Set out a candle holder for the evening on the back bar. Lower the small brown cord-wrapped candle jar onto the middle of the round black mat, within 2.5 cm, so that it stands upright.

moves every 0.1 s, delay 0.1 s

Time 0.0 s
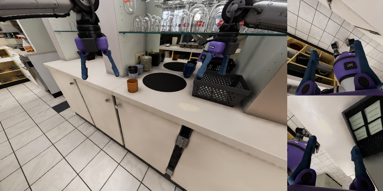C534 R575546354500600500597500523100e623509293 L461542339500600500597500523100e409499279

hold
R492501502502500501500
R480503506505499501500
R467506510508498502500
R456508513510498503500e488501515
R449509515512498504500e485499517
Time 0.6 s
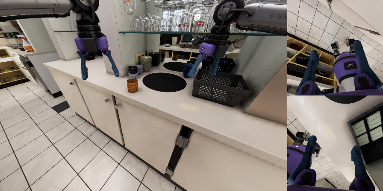C534 R561548358497599511597500525100e619508297 L461542339500600500597500523100e409499279

R448510515512497505500e482495515
R448509515513497505500e479493515
R448509516513497504500e477493516
R448509517513497505500e475493516
R448511517513498505500e473495516
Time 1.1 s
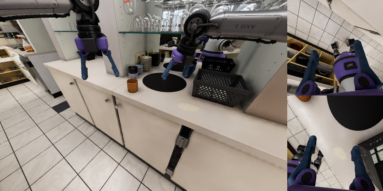C534 R535553365490595531595501530100e610505304 L461542339500600500597500523100e409499279

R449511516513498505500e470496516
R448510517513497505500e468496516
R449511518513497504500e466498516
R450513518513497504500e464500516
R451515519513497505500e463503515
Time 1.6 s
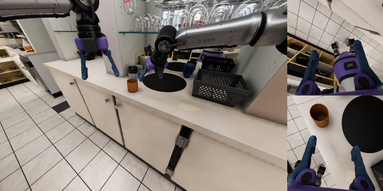C534 R507559374481584551594501535100e592502313 L461542339500600500597500523100e409499279

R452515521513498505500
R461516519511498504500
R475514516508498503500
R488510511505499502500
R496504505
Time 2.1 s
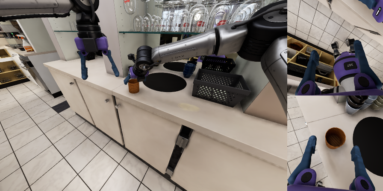C534 R487567383473572564592500539100e574506320 L461542339500600500597500523100e409499279

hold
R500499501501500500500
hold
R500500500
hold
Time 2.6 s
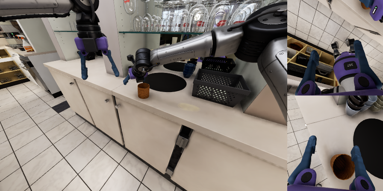C534 R486568384473571565592500538100e573507321 L461542339500600500597500523100e409499279

R508501502
R520503505
R521514504
R512529499
R503532497
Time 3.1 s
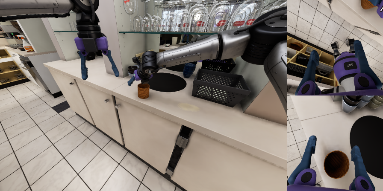C534 R493574385473571565592500538100e579510321 L461542339500600500597500523100e409499279

R500522497e498507504
R500520496498500501460e497505503
R499519497498500501460
R499502502500500501460
R500499499500500501500
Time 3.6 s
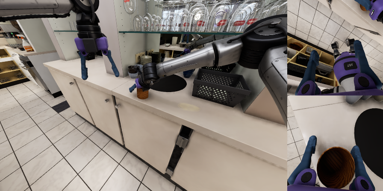C534 R493581384473571565592499539092e578511322 L461542339500600500597500523100e409499279

R500499499500500501460
R500500500500500500490
R500498501500500500490
R500491501500500500490
R502483502500500500490
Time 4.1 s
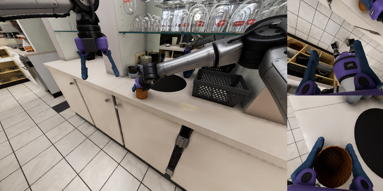C534 R494580385473571565592500539062e578512322 L461542339500600500597500523100e409499279

R506479505
R508480507
R505488505
hold
hold
